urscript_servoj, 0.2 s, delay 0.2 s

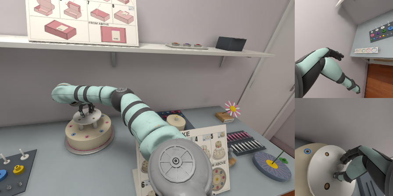R joints 79 58 -76 55 95 -112 141, 594 -485 173, -1 -2 -100, -1 -100 2, 35, tips 13 14 105, 20 62 105, 5 62 106. L joints 15 131 17 98 147 -85 48, 408 365 507, 0 0 -100, -100 0 0, 81, tips 13 10 103, 18 -89 104, 3 -90 105. Torso joints 281. Base. Head -66 27. Camera 77 -84 617, 32 -81 -48, -91 -41 8
servoj([1.3789, 1.0186, -1.3275, 0.9575, 1.6560, -1.9617, 2.4666]) # right
rq_move(144) # right
set_thumb([0.013, 0.014, 0.105]) # right
set_index([0.020, 0.062, 0.105]) # right
set_middle([0.005, 0.062, 0.106]) # right
servoj([0.2650, 2.2791, 0.2988, 1.7158, 2.5580, -1.4892, 0.8310]) # left
rq_move(0) # left
set_thumb([0.013, 0.010, 0.103]) # left
set_index([0.018, -0.089, 0.104]) # left
set_middle([0.003, -0.090, 0.105]) # left
set_torso([0.281])
set_base([0.000, 0.000, 0.0000])
set_head([-1.1494, 0.4678])

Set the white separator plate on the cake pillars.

servoj([1.3843, 1.0247, -1.3261, 0.9652, 1.6628, -1.9725, 2.4708]) # right
rq_move(119) # right
set_thumb([0.013, 0.011, 0.105]) # right
set_index([0.020, 0.067, 0.105]) # right
set_middle([0.006, 0.066, 0.105]) # right
servoj([0.2660, 2.2787, 0.2984, 1.7161, 2.5579, -1.4897, 0.8314]) # left
set_base([0.000, 0.000, 0.0001])
set_head([-1.1476, 0.4678])
